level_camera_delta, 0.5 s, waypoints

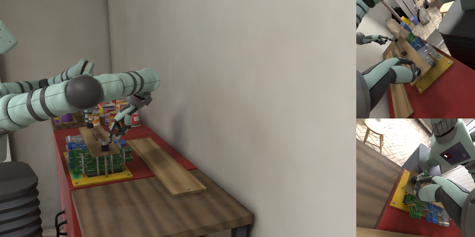R -177 366 1185, 14 99 0, -99 14 -4, 0, tips 27 65 80, 22 96 101, 5 34 54. L -379 366 1487, -5 99 13, -35 -14 93, 0, tips 27 -65 80, 23 -96 101, 5 -34 54. Base. Camera 506, 0 25 97, 100 2 0

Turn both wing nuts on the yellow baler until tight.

R479501478500500500501t500500500i503494502m500500500 L494500524500501500500t501500500i504503501m500500500 B500500500
